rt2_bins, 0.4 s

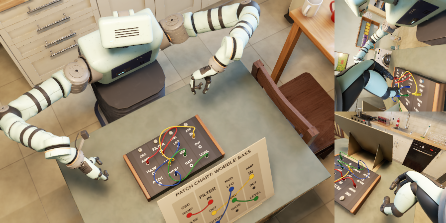R 526 -294 196, -18 45 -87, 98 3 -18, 11, tips 14 22 91, 15 56 92, 5 36 63. L 458 132 246, 35 -22 -91, 40 91 -6, 13, tips 13 -22 104, 13 -57 106, 5 -37 62. Base. Camera 988 -278 1414, -40 21 -89, 49 87 -2

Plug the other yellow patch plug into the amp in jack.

1 128 128 128 128 128 128 219 128 128 128 128 128 128 128 128 128 128 128 128 128 128 128 215 128 128 128 128 128 128 128 128 128 128 128 128
